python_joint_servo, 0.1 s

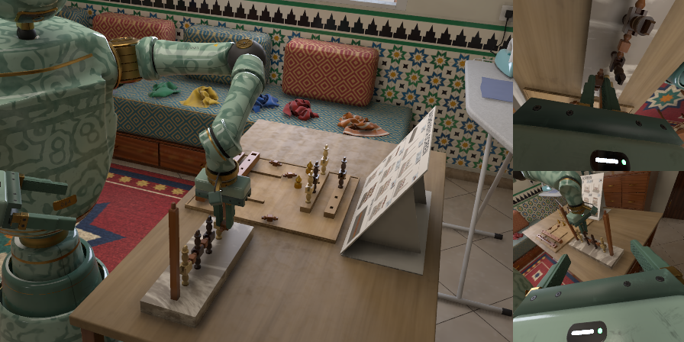R joints 89 76 -83 131 -68 26 -42, 461 -158 264, 36 88 -33, 93 -38 0, 110. L joints 110 36 -114 100 -114 94 -32, 501 188 103, -6 15 -99, -91 -41 0, 14. Torso joints 282. Base. Camera 1219 -506 752, -60 66 -46, 72 69 6
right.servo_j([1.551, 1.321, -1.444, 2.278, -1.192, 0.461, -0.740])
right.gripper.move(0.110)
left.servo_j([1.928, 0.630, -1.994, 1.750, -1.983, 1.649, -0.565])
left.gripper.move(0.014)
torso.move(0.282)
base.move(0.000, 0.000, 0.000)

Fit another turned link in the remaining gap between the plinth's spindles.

right.servo_j([1.551, 1.321, -1.444, 2.278, -1.194, 0.460, -0.739])
left.servo_j([1.923, 0.630, -1.992, 1.777, -1.985, 1.651, -0.534])
left.gripper.move(0.000)
